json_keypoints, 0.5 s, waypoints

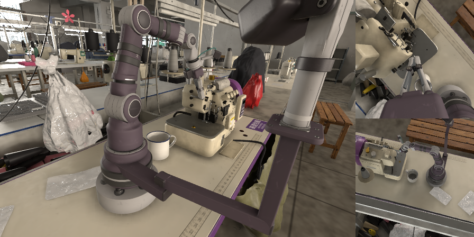R 312 -39 232, 39 -13 -91, -46 -88 -8, 0. Camera -259 -339 391, 76 53 -37, 59 -81 4
{"arm": {"points": [264.9, -23.8, 341.5, 316.5, -30.2, 232.9, 307.3, -47.9, 231.4]}}

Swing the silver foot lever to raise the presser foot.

{"arm": {"points": [264.3, -26.1, 318.4, 315.9, -32.4, 209.7, 306.7, -50.1, 208.2]}}
